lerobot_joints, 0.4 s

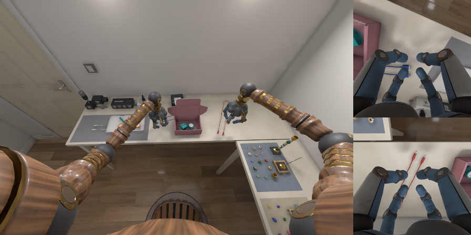R joints 57 68 -95 92 68 -86 -14, 697 -351 185, 0 0 -100, 63 78 0, 35, tips 0 -28 179, 27 0 179, 0 27 179, -27 0 179. L joints 41 36 -69 91 34 -103 15, 673 182 105, 0 0 -100, -95 32 0, 35, tips 0 28 178, 27 0 177, 0 -27 177, -27 0 177. Torso joints 567. Base. Camera 112 4 944, 60 5 -80, 8 -100 0
{"right_j1.pos": 57.0, "right_j2.pos": 68.3, "right_j3.pos": -95.3, "right_j4.pos": 92.0, "right_j5.pos": 68.0, "right_j6.pos": -85.6, "right_j7.pos": -14.2, "right_grip.pos": 18, "right_thumb_x.pos": 0.0, "right_thumb_y.pos": -27.5, "right_thumb_z.pos": 178.8, "right_index_x.pos": 27.4, "right_index_y.pos": 0.0, "right_index_z.pos": 178.7, "right_middle_x.pos": 0.0, "right_middle_y.pos": 27.4, "right_middle_z.pos": 178.7, "right_ring_x.pos": -27.4, "right_ring_y.pos": 0.0, "right_ring_z.pos": 178.7, "left_j1.pos": 40.6, "left_j2.pos": 35.8, "left_j3.pos": -69.3, "left_j4.pos": 91.4, "left_j5.pos": 34.3, "left_j6.pos": -102.8, "left_j7.pos": 14.5, "left_grip.pos": 18, "left_thumb_x.pos": 0.0, "left_thumb_y.pos": 27.8, "left_thumb_z.pos": 178.0, "left_index_x.pos": 26.9, "left_index_y.pos": -0.1, "left_index_z.pos": 177.2, "left_middle_x.pos": 0.1, "left_middle_y.pos": -27.2, "left_middle_z.pos": 177.0, "left_ring_x.pos": -27.3, "left_ring_y.pos": 0.0, "left_ring_z.pos": 177.0, "t1.pos": 567.3, "forward.pos": 0.0, "left.pos": 0.0, "turn_left.pos": 0.0}

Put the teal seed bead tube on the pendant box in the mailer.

{"right_j1.pos": 57.0, "right_j2.pos": 68.3, "right_j3.pos": -95.3, "right_j4.pos": 92.0, "right_j5.pos": 67.9, "right_j6.pos": -85.7, "right_j7.pos": -14.1, "right_grip.pos": 18, "right_thumb_x.pos": 0.0, "right_thumb_y.pos": -28.2, "right_thumb_z.pos": 179.3, "right_index_x.pos": 27.3, "right_index_y.pos": 0.0, "right_index_z.pos": 179.0, "right_middle_x.pos": 0.0, "right_middle_y.pos": 27.3, "right_middle_z.pos": 179.0, "right_ring_x.pos": -27.3, "right_ring_y.pos": 0.0, "right_ring_z.pos": 179.0, "left_j1.pos": 46.4, "left_j2.pos": 36.9, "left_j3.pos": -66.5, "left_j4.pos": 87.2, "left_j5.pos": 34.0, "left_j6.pos": -101.6, "left_j7.pos": 11.7, "left_grip.pos": 20, "left_thumb_x.pos": 0.0, "left_thumb_y.pos": 30.0, "left_thumb_z.pos": 179.6, "left_index_x.pos": 30.3, "left_index_y.pos": -0.2, "left_index_z.pos": 179.1, "left_middle_x.pos": 0.1, "left_middle_y.pos": -29.7, "left_middle_z.pos": 178.9, "left_ring_x.pos": -29.8, "left_ring_y.pos": 0.0, "left_ring_z.pos": 178.9, "t1.pos": 567.6, "forward.pos": 0.0, "left.pos": 0.1, "turn_left.pos": 0.0}
